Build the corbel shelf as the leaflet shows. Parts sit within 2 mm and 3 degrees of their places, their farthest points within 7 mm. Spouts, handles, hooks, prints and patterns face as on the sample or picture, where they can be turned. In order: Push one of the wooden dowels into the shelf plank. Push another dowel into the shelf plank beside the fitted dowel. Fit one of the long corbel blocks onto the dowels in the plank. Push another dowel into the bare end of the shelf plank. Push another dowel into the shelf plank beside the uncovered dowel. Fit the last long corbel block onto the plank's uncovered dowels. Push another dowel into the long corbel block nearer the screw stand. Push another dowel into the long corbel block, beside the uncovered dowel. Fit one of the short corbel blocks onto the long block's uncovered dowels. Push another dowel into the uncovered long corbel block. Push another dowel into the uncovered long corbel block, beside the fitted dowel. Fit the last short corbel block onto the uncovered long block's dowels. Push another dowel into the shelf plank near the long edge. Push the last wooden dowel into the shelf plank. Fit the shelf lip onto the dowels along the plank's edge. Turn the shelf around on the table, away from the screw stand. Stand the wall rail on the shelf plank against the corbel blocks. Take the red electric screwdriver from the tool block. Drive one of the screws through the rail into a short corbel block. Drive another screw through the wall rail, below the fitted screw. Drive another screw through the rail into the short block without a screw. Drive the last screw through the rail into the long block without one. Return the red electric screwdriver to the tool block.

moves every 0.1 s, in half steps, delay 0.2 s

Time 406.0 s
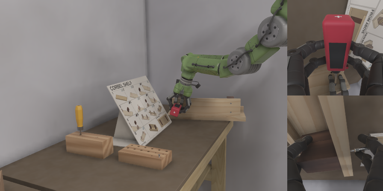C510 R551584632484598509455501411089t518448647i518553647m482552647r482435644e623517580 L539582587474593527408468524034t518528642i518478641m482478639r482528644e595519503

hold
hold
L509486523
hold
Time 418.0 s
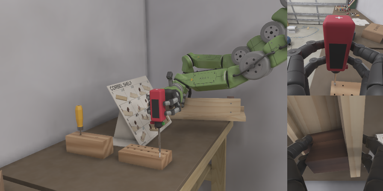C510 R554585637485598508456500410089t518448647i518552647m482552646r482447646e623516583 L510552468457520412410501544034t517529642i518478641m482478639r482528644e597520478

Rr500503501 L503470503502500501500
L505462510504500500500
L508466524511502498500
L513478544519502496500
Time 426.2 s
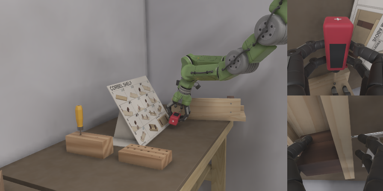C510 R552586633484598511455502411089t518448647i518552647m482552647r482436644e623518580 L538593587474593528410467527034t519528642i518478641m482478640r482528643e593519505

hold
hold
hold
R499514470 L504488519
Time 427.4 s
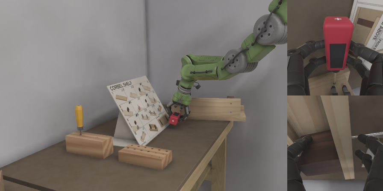C510 R552586633484598510455502410089t518448647i518552647m482552647r482436644e623518580 L538593588475593527410467527034t519528642i518478641m482478640r482528643e593518506

L506488524
L508486524
R500514472 L507486526
hold
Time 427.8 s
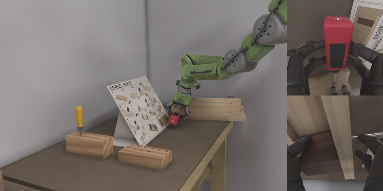C510 R552586634484598510456502410089t518448647i518552647m482552647r482436644e623518580 L538593588475593527410467528034t519528642i518478641m482478640r482528643e592518507

hold
hold
hold
L508486524
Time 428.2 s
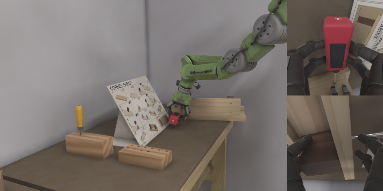C510 R552586634484598510456502410089t518448647i518552647m482552647r482436644e623517581 L538593589475593527409468527034t519528642i518478641m482478640r482528643e592517507

hold
R499512470 L505486526
hold
hold
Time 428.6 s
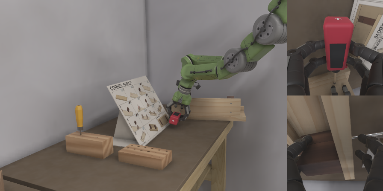C510 R552586634484598510456502410089t518448647i518552647m482552647r482436644e623517581 L538593589475593527409468527034t519528642i518478641m482478640r482528643e592517507

L508486524
R499514470 L508486524
hold
hold
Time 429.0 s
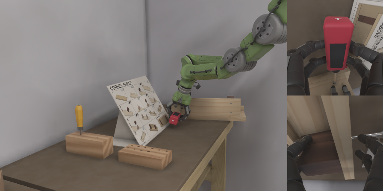C510 R552586634484598510456502410089t518448647i518552647m482552647r482436644e623517581 L538593590475593527409468527034t519528642i518478641m482478640r482528643e592517508

L506486524
L506486524
L506486524
L506486524
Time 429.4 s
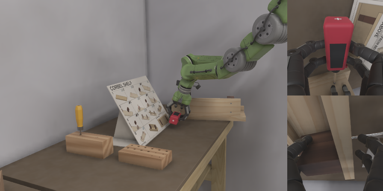C510 R552586634484598510455502410089t518448647i518552647m482552647r482436644e623517580 L538593590475593527409468527034t519528642i518478641m482478640r482528643e592517508

hold
hold
hold
hold
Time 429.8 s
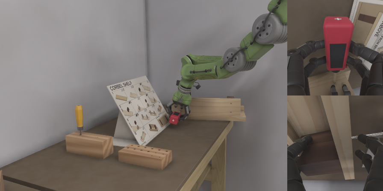C510 R552586634484598510455502410089t518448647i518552647m482552647r482436644e623518580 L539593590475593527409468527034t519528642i518478641m482478640r482528643e592516508

hold
hold
hold
hold
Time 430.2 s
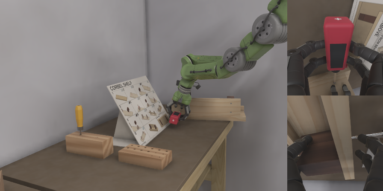C510 R552586634484598510455502410089t518448647i518552647m482552647r482436644e623518580 L539593590475593527409468527034t519528642i518478641m482478639r482528643e592516508

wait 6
R500512477t500492500i500507500m500508500r500545501 L504486519
R501508481t500488500i500512500m500512500r500541504 L504488517
R502506484i500511500r500539504 L504490512
R503504486r500538505 L503490510
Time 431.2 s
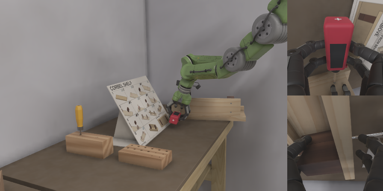C510 R552586634484598510456502410095t518444647i518555647m482555647r482437644e623517581 L539593590476593527409468527034t519528642i518478641m482478639r482528643e592516508

R504502491r500536504 L504492506
R504502495r500533503 L503492503
R505500498r500530502 L502494501
R504498500r500526501 L501496498
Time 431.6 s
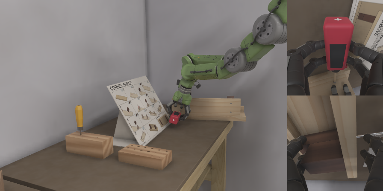C510 R553585636484598509455501410112t518436647i518564647m482563647r482444648e623517582 L539593590475593528410467527034t519528642i518478641m482478640r482528643e592517507

R503498499r500521501 L500496494
R501498496r500516500 L499496491
Rr500510500 L499496485
Rr500505499 L497496480
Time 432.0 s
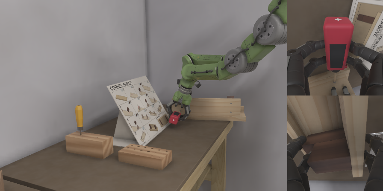C510 R554585637485598509455501410112t518436647i518564647m482563647r482454651e623516583 L538593590474592528410466528034t518528642i518478641m482478640r482528643e593518506

Rr500499499 L494498470
Rr500495499 L491498467
Rr500491499 L494498476
Rr500489498
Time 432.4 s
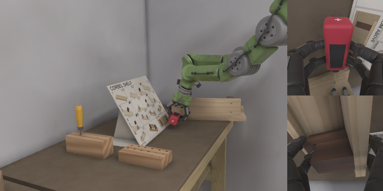C510 R554585637485598508456500410112t518436647i518564647m482563647r482455650e623516583 L537593585474592529410466528034t518528642i518478641m482478640r482528643e594520503

Rr500486498 L503496497
Rr500488498
Rr500491498
hold
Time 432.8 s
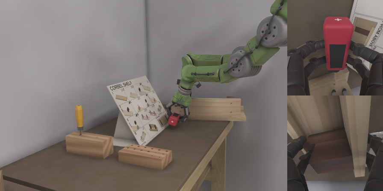C510 R554585637485598508456500410112t518436647i518564647m482563647r482443648e623516583 L537593583473592529410465528034t518528642i518478641m482478640r482528643e594521501

R501496496
hold
R503496497
hold
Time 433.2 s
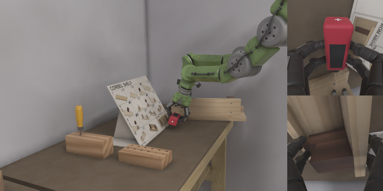C510 R554585637485598508456500410112t518436647i518564647m482563647r482436646e623516583 L537593583473592529410465528034t518528642i518478641m482478640r482528643e594521501

hold
R501498496
R501494496 L500492496499502502500
R501490496 L498484493498504506500
R501482496 L499468487493508512500
R500470494 L499452480490514520500
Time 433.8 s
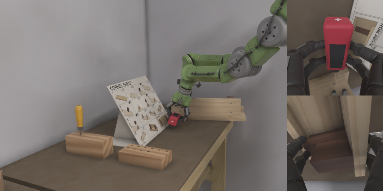C510 R554585637485598508456500410112t518436647i518564647m482563647r482436646e623516583 L537593583473592529410465528034t518528642i518478641m482478640r482528643e594521501

R501458492 L496436477486518527500
R501450492 L492422469479522533500
R505446491 L491414467474524535500
R513440488 L491412467471524536500
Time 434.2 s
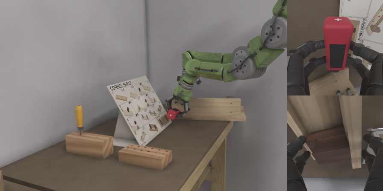C510 R554579636484598508456500410112t518436647i518564647m482563647r482436646e624516582 L535584580463590525419456539034t518528642i518478641m482478640r482528643e598523497

R529440481 L491412469469524535500
R546438475 L491410467469524537500
R564440467 L492418469470520534500
R577442461 L494430472473516526500
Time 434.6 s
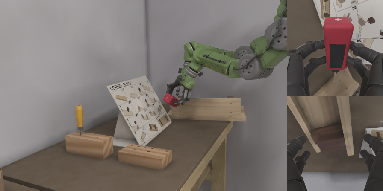C510 R557567634484598508456501410112t518436647i518564647m482563647r482436646e626517580 L533565573444582516441448562034t518528642i518478641m482478640r482528643e603523494

R579450462 L493444478480512520500
R569458464 L496464483486508514500
R554468471 L497480490490504509500
R537478482 Lm500558452
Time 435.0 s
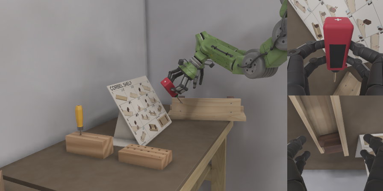C510 R572555627484598509456501410112t518436647i518564647m482563647r482436646e636520574 L531550568431571509461452578034t518528642i518478641m482478640r482528643e605522493

R521488491
R508494495
hold
hold
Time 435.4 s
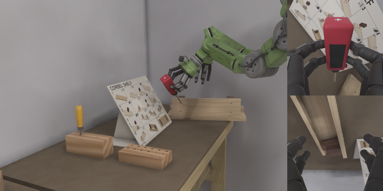C510 R580549623484598508456501410112t518436647i518564647m482563647r482436646e642520570 L530548567428569507464454581034t518528642i518478641m482478640r482528643e606521493

hold
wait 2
L501496496
hold
hold
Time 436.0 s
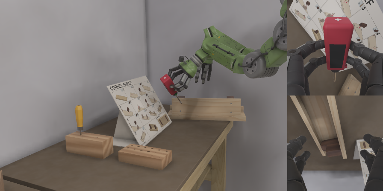C510 R580549623485598508456500410112t518436647i518564647m482563647r482436646e642520570 L530548567428569507464454581034t518528642i518478641m482478640r482528643e606521493

hold
B501503500
B503511500
B506523500
B510536500
B513546500
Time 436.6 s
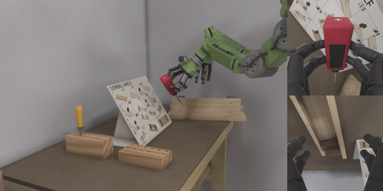C510 R580550622484598508456500410112t518436647i518564647m482563647r482436646e640520569 L530548566428569507464454581034t518528642i518478641m482478640r482528643e604521491

B515554500
B517559500
B517562500
B517561500
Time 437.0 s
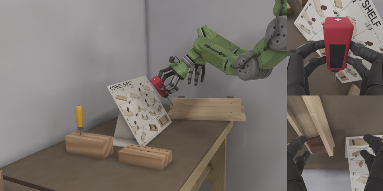C510 R568549610484598508456500410112t518436647i518564647m482563647r482436646e627520554 L518548554428569507464454581034t518528642i518478641m482478640r482528643e591522477

B516557500
B515551500
B512544500
B509534500
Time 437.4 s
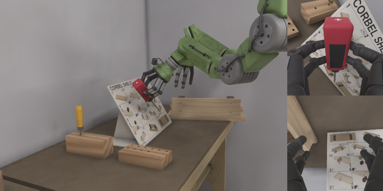C510 R546549587485598508456501410112t518436647i518564647m482563647r482436646e608520535 L496548531428569507464454581034t518528642i518478641m482478640r482528643e572521457

B506523500
B503511500
hold
L509496505
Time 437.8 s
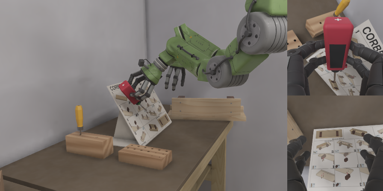C510 R535549575485599509456501410112t518436647i518564647m482563647r482436646e597520523 L485548519428569508464454581034t518528642i518478641m482478640r482528643e561522446

hold
Lt500448467m500558451
hold
hold
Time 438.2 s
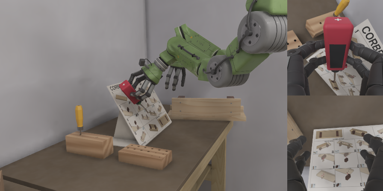C510 R536549576484598508456500410112t518436647i518564647m482563647r482436646e597520523 L486548520428569507464454581034t518528642i518478641m482478640r482528643e561522445

hold
hold
hold
R503500499
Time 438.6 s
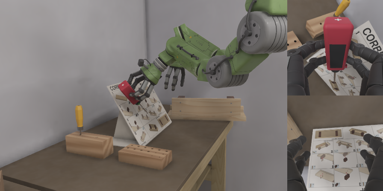C510 R535549575485598508456501410112t518436647i518564647m482563647r482436646e597520523 L485548519428569507464454581034t518528642i518478641m482478640r482528643e561522445

R501504498
R500510496e497512501 L500496496e497508503
R500516496e497522501 Le496516505
R501524496e497528501 Le497520507
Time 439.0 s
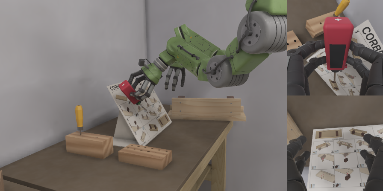C510 R535550575485598508456500410112t518436647i518564647m482563647r482436646e597520523 L486548519428569507464454581034t518528642i518478641m482478640r482528643e561522445

R503528497e499530502 Le496522509
R503534497e499534502 L503494499e496522509
R501536498e497536501 Le496522509
R501536498e497536501 Le496522509
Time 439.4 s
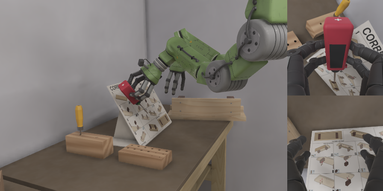C510 R535554575485598508456500410112t518436647i518564647m482563647r482436646e597526523 L485548519428569507464454581034t518528642i518478641m482478640r482528643e560526446

R501536496e500536500 Le496520509
R501532496e500532500 Le495520509
R501528496e497530501 L501498496e495520509
R501526496e497530503 Le495518509
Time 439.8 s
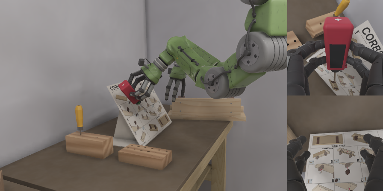C510 R535564575485598508456500410112t518436647i518564647m482563647r482436646e597534522 L485548519428569507464454581034t518528642i518478641m482478640r482528643e560531448

R501526498e497528503 Le495518509
R501522498e497524503 Le495516509
R501514498e497520503 Le495514509
R501506496e497514503 L501498496e495510507
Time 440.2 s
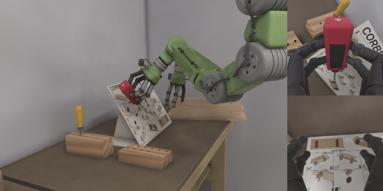C510 R535571575485598508456500410112t518436647i518564647m482563647r482436646e597540522 L485548519428569507464454581034t518528642i518478641m482478640r482528643e559535449

Re497504501
Re497500501 Le497500501
hold
hold
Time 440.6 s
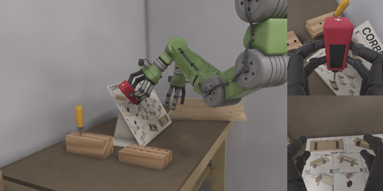C510 R535573575485598508456500410112t518436647i518564647m482563647r482436646e597543523 L485548519428569507464454581034t518528642i518478641m482478640r482528643e559537450

hold
L498490489499498502500
L494482476499500504500
L485470460492506510500
L473462447483516517500i499560449m499558450r499434443
